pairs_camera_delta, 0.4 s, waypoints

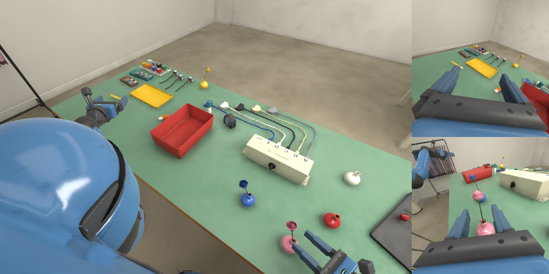R 290 313 582, -56 -45 69, 82 -42 39, 50. L -388 -157 815, 0 -56 83, 100 0 0, 92. Base. Head 36 47. Camera 740, 0 -68 -73

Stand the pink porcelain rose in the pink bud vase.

R: position x=+23 y=-12 z=-62 rotation rx=+0.0 ry=+0.1 rz=-0.2 grip=+40 | L: position x=+0 y=+0 z=-1 rotation rx=+0.5 ry=+0.0 rz=-0.2 | base forward=+0 left=+0 turn_left=+0.0 | head pan=-0.1 tilt=+0.0
